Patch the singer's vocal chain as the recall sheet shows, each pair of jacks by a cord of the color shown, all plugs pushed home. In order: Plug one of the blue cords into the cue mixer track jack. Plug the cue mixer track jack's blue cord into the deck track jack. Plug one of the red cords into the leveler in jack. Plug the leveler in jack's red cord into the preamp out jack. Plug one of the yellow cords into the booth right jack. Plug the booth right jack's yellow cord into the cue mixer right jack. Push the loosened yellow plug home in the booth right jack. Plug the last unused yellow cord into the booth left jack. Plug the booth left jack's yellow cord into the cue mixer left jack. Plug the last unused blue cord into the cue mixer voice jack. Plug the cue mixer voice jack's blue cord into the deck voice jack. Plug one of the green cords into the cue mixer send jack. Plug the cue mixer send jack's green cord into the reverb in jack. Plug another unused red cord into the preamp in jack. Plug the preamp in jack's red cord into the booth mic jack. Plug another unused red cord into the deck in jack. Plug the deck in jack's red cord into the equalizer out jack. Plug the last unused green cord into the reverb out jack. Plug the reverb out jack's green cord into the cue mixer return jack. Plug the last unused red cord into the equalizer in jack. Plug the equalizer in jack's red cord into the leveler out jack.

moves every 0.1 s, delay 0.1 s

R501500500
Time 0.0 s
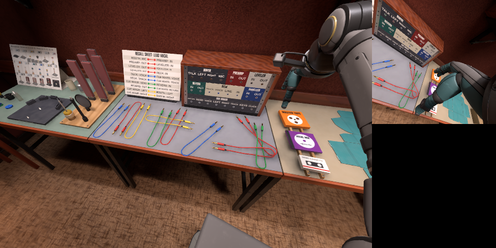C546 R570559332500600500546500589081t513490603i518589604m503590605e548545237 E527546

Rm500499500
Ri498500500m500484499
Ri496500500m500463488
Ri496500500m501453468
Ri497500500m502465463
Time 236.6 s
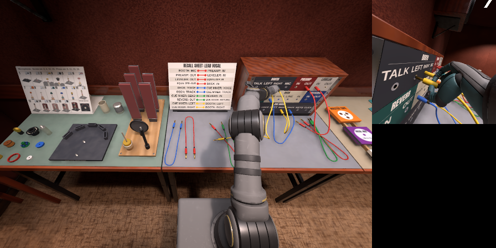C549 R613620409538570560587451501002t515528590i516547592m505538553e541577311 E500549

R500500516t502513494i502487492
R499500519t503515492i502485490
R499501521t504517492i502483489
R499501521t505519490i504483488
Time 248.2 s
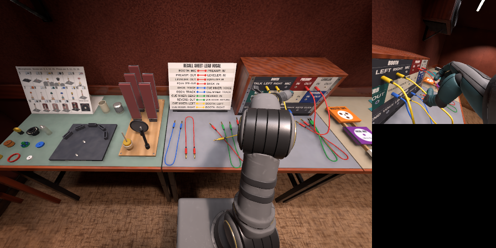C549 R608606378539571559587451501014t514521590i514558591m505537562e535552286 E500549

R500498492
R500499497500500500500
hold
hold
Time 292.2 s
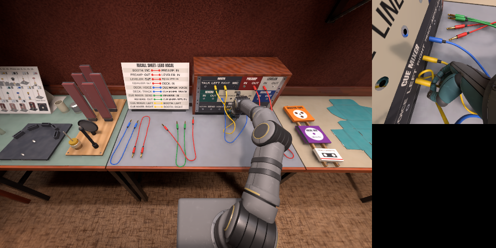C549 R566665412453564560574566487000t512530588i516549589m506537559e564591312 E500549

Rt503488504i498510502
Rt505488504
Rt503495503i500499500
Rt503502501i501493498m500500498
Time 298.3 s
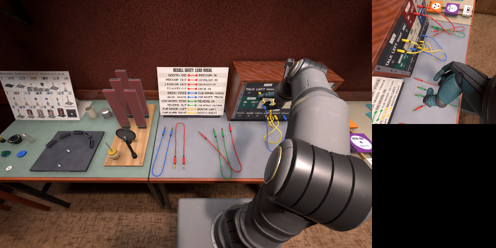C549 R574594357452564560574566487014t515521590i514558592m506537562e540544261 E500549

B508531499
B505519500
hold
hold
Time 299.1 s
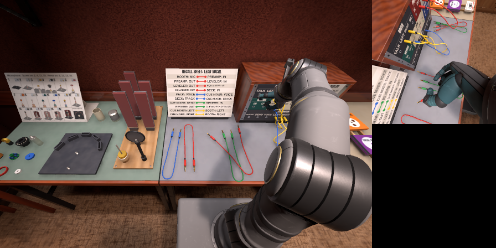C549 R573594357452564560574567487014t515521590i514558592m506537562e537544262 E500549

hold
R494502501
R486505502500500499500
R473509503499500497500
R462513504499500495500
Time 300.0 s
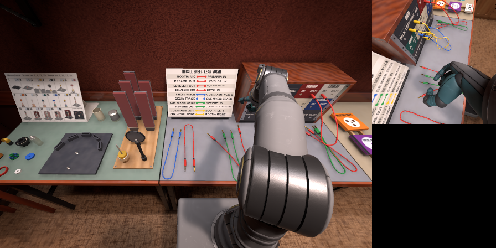C549 R555601359458569559580559487014t515521590i514558592m506537562e527545260 E500549

R438526507498499487500
R438529507498499486500
R441533506498499485500
R444538506498498485500
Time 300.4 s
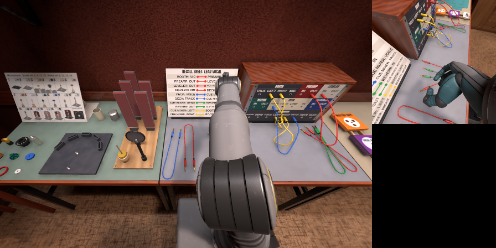C549 R535609361468576557588546487014t515521590i514558592m506537562e514549260 E500549

R448543506498498485500
R451546505498498485500
R452549505498499485500
R453549505498499486500
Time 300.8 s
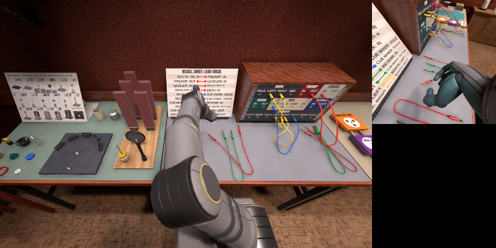C549 R518623363481582555595530488014t515521590i514558592m506537562e498558262 E500549

R454550505498499486500
R454550505498499487500
R455551505498499488500
R457552506498499489500
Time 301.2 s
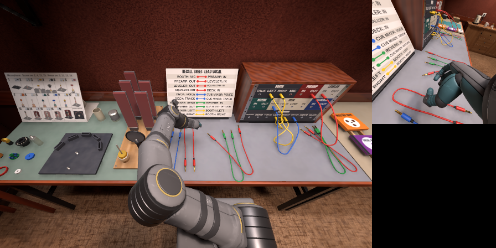C549 R503640365495585553598514488014t515521590i514558592m506537562e485573265 E500549

R462553509499499490500
R468553511499499491500
R479547511
R489538510499499497500
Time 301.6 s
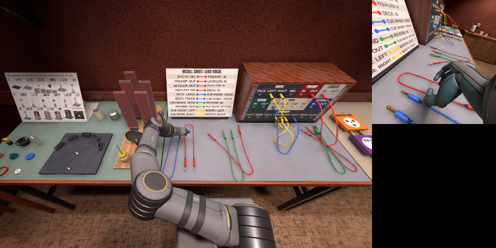C549 R491657367505586551599502488014t515521590i514558592m506537562e477590270 E500549

R497526508
R500517506
R501509505
R501505503
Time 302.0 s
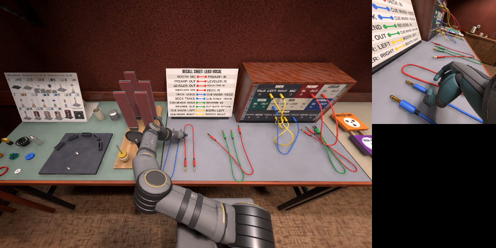C549 R489666370506586551599500489014t515521590i514558592m506537562e476599275 E500549

Re501499503
hold
hold
hold
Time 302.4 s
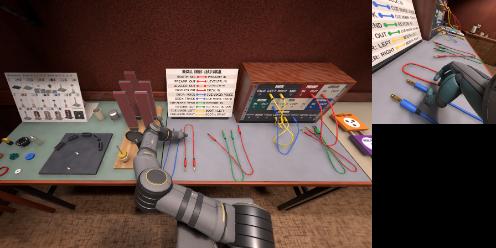C549 R489667370506586551599500489014t515521590i514558592m506537562e476599276 E500549

hold
R501502503t500502500
R501505505t500504499i501496498
R502510509500501500500t499502500i500498500
R502513511501502500500t500502499i501497499
R503516511t500508497i501492497m500500498
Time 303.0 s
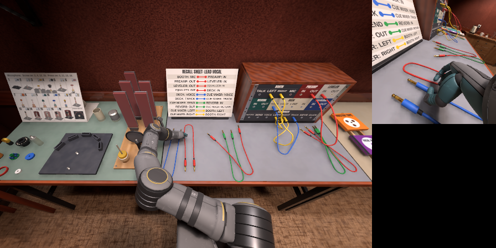C549 R489669372506586551599500489010t515524590i515555591m506537562e477601277 E500549

R502517509t500500501i500499500m500500501
R502515506500501500500t500504499i500496499m500500499
R501512504t500497502i499504502m500500501
R501508502
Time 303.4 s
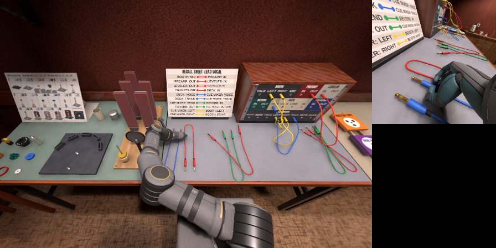C549 R489674375507585551599500487005t514527589i515552590m506537562e478606281 E500549

R501505501
hold
Ri500502501
hold
Ri499502502
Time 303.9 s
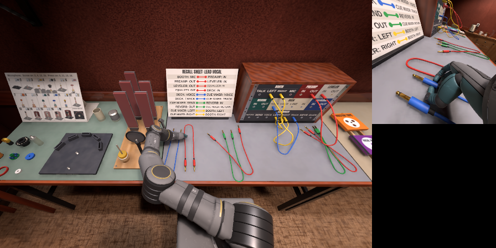C549 R489676375507585551599500487008t515525590i515553591m506537562e478607283 E500549

Rt500499500
hold
Rt500504500i500496500
hold
Ri501495500
Rt500502500i501495500
Rt500498500i500499500
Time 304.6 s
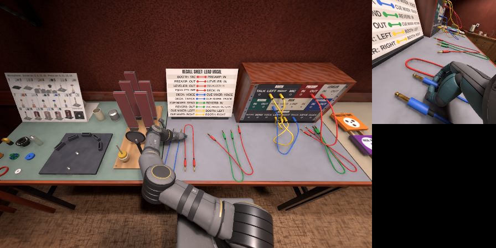C549 R490676375508585551599499486004t515528590i515551592m506537562e478607283 E500549

Rt500503498i501495497m500500499
Rt501508496i502491495m500500497
Rt501511495i502489494
Rm500500497
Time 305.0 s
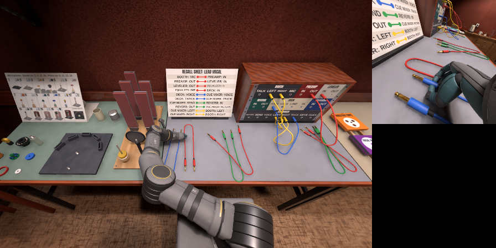C549 R490676375508585551599499486002t515529590i516549591m506537561e478607283 E500549

Ri501490495m500500497
hold
Rm500500497
hold
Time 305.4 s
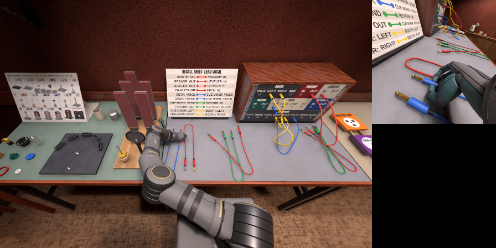C549 R490676375507585551599500486001t515529590i517549591m506537557e478607283 E500549

hold
Rm500500498
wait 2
R500498501
R500494500
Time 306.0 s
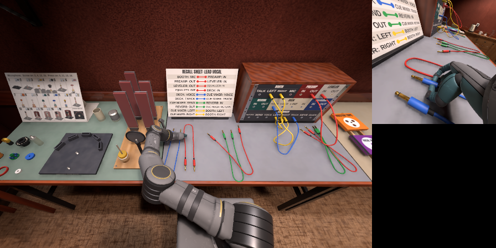C549 R490676375507585551599500486001t515529590i517549591m506537554e478607282 E500549

R500487498
R500479496
R499468493502500500500
R499458490505500499500
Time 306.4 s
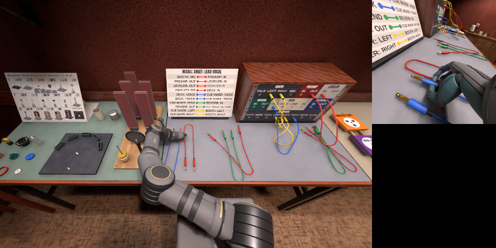C549 R489673374507586551599500487001t515529590i517549591m506537554e478605281 E500549

R498448486509500499500e494472469
R498442483513500498500e494472462
R497438482516500498500
R497437481518500497500
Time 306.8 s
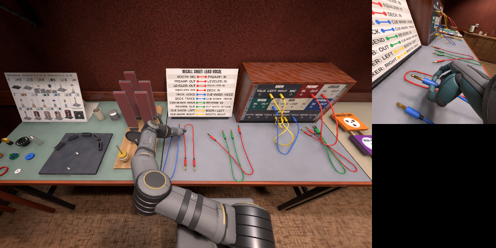C549 R489657371507581558599500487001t515529590i517548591m506537554e476596272 E500549

R497437481519500497500
R497437481521500497500
R497437482522501497500
R497436483524501497500
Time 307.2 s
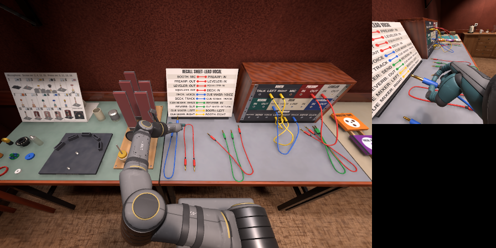C549 R487636365509567574599500487001t515529590i517548591m506537554e475591257 E500549

R497436484524501497500
R497436485525500496500e502508468
R497436487525500496500
R498436488525500496500
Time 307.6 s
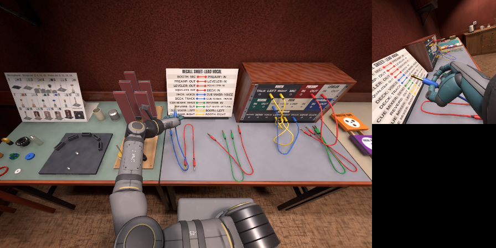C549 R486615360512545589599500487001t515529590i517548591m506537554e475593245 E500549

R499435490525501497500
R499435491524501497500
R499435492523500497500
R499435492522500497500e500505497
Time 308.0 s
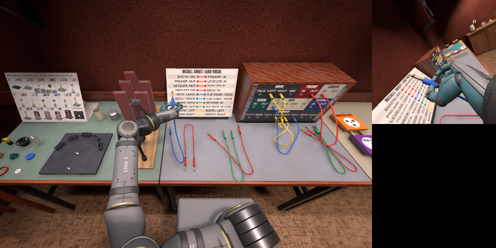C549 R485593356513518597599500486001t515529590i517548591m506537554e475597240 E500549

R499434493521500497500e500497502
R499434493520500497500e500495504
R499434494518500497500e500494506
R500434493516500498500
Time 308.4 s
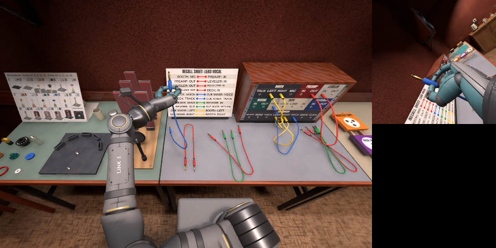C549 R485570354513494599599500487001t515529590i517548591m506537554e475597240 E500549

R500434493511500498500
R500434493507500499500
R500434493504500499500
R500434493
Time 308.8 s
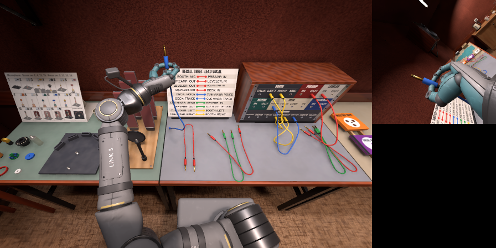C549 R484548351513480597599500487001t515529590i517548591m506537554e476593243 E500549

R500441493
R500450494
R500462496
R501472498
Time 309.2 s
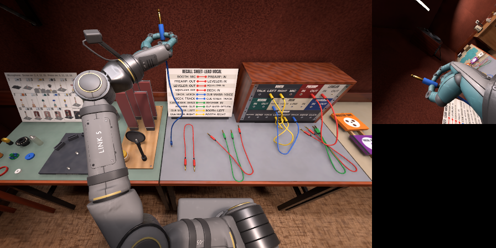C549 R483528349513478597599500486001t515529590i517548591m506537554e478583247 E500549

R501481499
R502488500
R501494500
hold
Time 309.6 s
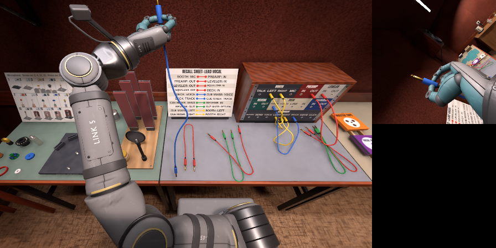C549 R483521348513478597599500486001t515529590i517548591m506537554e480579250 E500549

hold
hold
hold
hold
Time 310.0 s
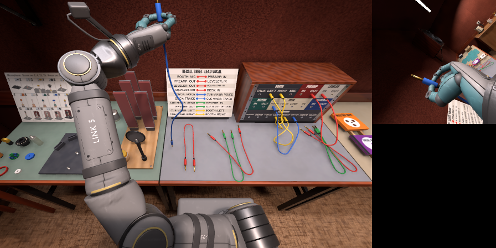C549 R483520348513478597599500486001t515529590i517548591m506537554e480579250 E500549

R502500502
hold
hold
hold
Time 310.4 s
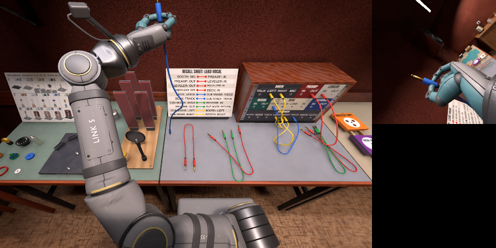C549 R483520348513478597599500487001t515529590i517548591m506537554e480579250 E500549

hold
hold
hold
hold
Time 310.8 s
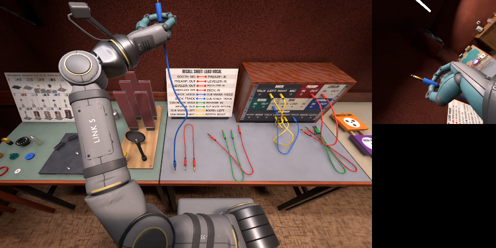C549 R483520348513478597599500487001t515529590i517548591m506537554e480579250 E500549

hold
hold
hold
hold
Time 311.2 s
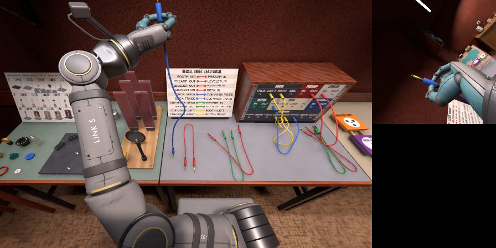C549 R483520348513478597599500487001t515529590i517548591m506537554e480579250 E500549

hold
hold
hold
hold
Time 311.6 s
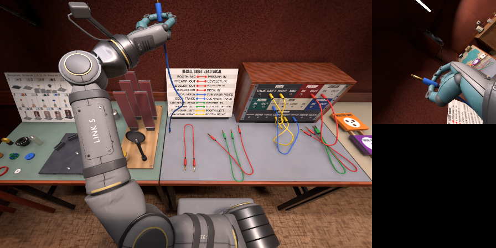C549 R483520348513478597599500487001t515529590i517548591m506537554e480579250 E500549

hold
hold
hold
hold
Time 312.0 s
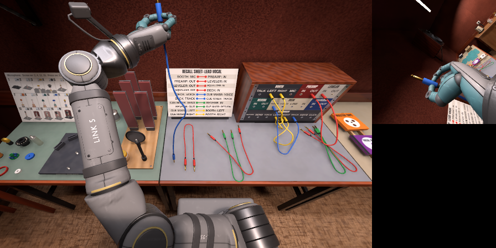C549 R483520348513478597599500487001t515529590i517548591m506537554e480579250 E500549

hold
hold
hold
hold
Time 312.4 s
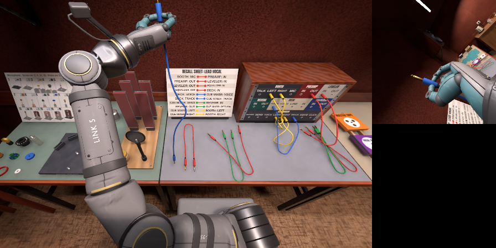C549 R483520348513478597599500487001t515529590i517548591m506537554e480579250 E500549

hold
hold
hold
hold
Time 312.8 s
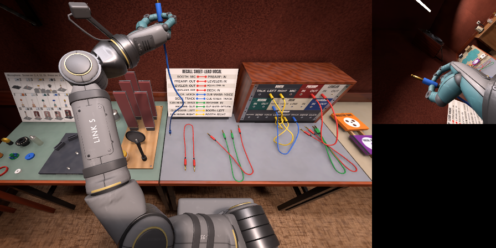C549 R483520348513478597599500487001t515529590i517548591m506537554e480579250 E500549

hold
hold
hold
hold
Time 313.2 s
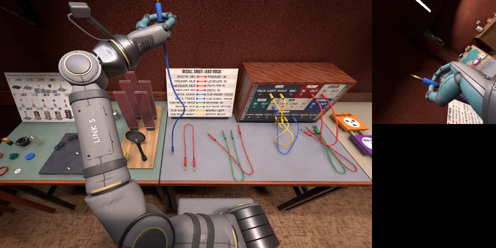C549 R483520348513478597599500487001t515529590i517548591m506537554e480579250 E500549

hold
hold
hold
hold
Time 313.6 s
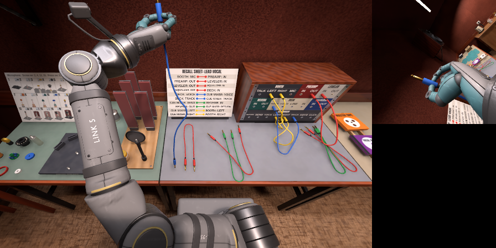C549 R483520348513478597599500487001t515529590i517548591m506537554e480579250 E500549

hold
hold
hold
hold
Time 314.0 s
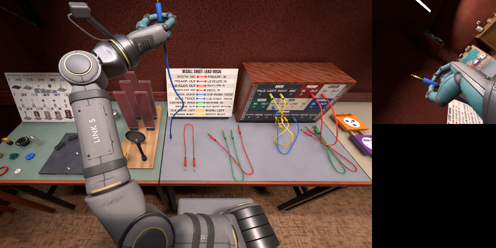C549 R483520348513478597599500487001t515529590i517548591m506537554e480579250 E500549

hold
hold
hold
Rt502510495i500489495m500501499
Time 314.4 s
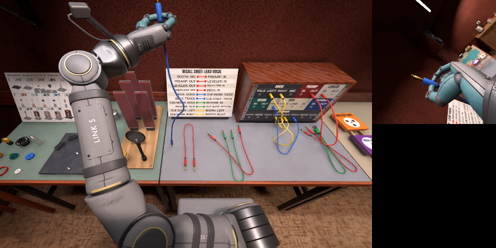C549 R483520348513478597599500487001t515529590i517548591m506537554e480579250 E500549

hold
hold
hold
hold
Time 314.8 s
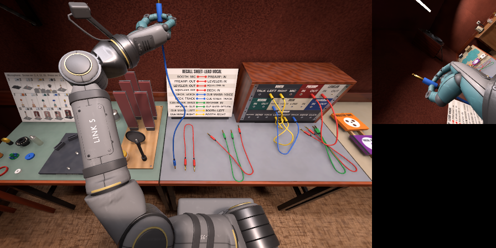C549 R483520348513478597599500487002t515529590i515548592m506538553e480579250 E500549

hold
hold
hold
hold
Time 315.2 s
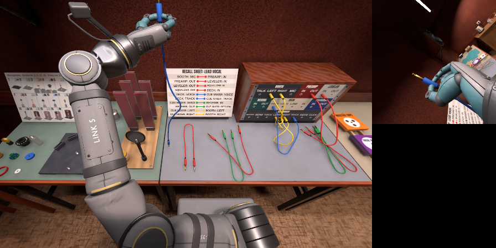C549 R483520348513478597599500487002t515529590i515548592m506538553e480579250 E500549

hold
hold
hold
hold
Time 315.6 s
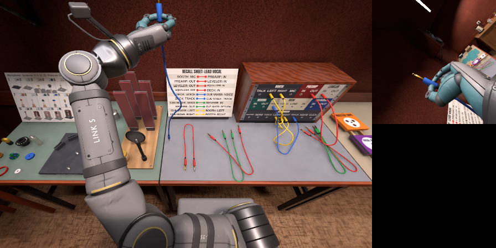C549 R483520348513478597599500487002t515529590i515548592m506538553e480579250 E500549

hold
hold
hold
hold
